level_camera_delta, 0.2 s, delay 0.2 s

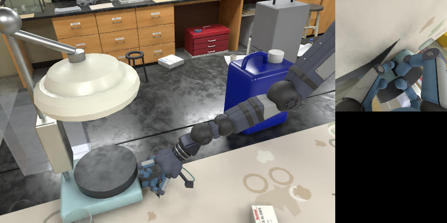R -104 661 540, -75 62 -23, -59 -78 -18, 7, tips 0 1 147, 23 0 109, 0 23 108, -23 0 108. Base. Camera 1591, -2 57 82, 100 4 0

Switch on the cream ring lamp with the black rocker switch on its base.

R507498502499500501501t500500500i500500500m500500501r500500500 B500500500
